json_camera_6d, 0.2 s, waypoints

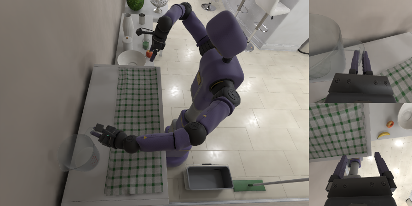R -14 -259 826, -34 50 80, -2 -85 52, 68. L -238 114 625, -89 -18 42, 39 -77 51, 9. Camera 2027, 8 -51 -85
{"right": {"position": [-0.014, -0.259, 0.826], "rotation": [-0.941, -0.162, -0.297, -0.018, -0.853, 0.521], "gripper": 0.068}, "left": {"position": [-0.238, 0.114, 0.625], "rotation": [-0.229, -0.617, -0.753, 0.391, -0.767, 0.509], "gripper": 0.009}}

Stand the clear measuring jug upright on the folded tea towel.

{"right": {"position": [-0.015, -0.258, 0.826], "rotation": [-0.941, -0.162, -0.297, -0.018, -0.854, 0.520], "gripper": 0.068}, "left": {"position": [-0.238, 0.107, 0.613], "rotation": [-0.240, -0.607, -0.757, 0.382, -0.776, 0.502], "gripper": 0.000}}
